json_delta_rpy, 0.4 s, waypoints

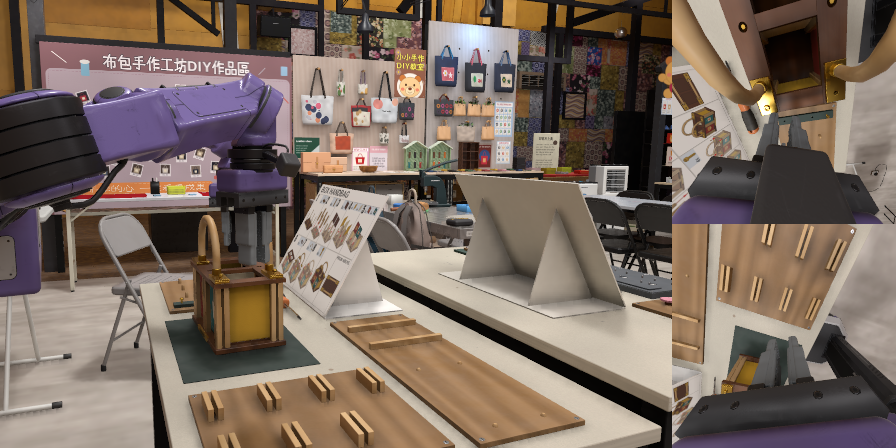R 405 -325 209, 0 0 -100, -92 -39 0, 15. L 501 86 163, 0 0 -100, -89 45 0, 18. Base. Camera 143 -1082 363, 46 88 -14, 89 -46 0

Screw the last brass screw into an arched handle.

{"right": {"position": {"x": -0.1, "y": 0.0, "z": 0.1}}, "left": {"position": {"x": -32.5, "y": 36.4, "z": -17.6}, "rotation": {"roll": 0.4, "pitch": 0.2, "yaw": 20.4}}, "base": {"forward": -0.2, "left": 0.0, "turn_left": 0.0}}
